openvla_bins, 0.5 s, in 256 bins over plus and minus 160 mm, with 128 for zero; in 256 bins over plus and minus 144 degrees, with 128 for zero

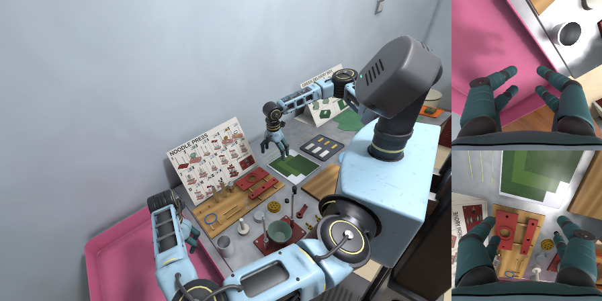R 236 8 1022, 19 78 60, 74 29 -61, 96, tips 19 -57 132, 19 56 133, -19 56 133, -19 -56 133. L -134 318 716, 17 78 61, 98 -8 -18, 29, tips 19 23 131, 19 -23 131, -19 -23 131, -19 23 131. Base. Camera 832, -17 -78 -61

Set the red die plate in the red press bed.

61 184 162 128 128 128 232 128 118 126 128 145 125 128 145 125 128 111 125 128 128 128 128 128 128 66 128 128 128 128 128 128 128 128 128 128 128 128 128 128 128
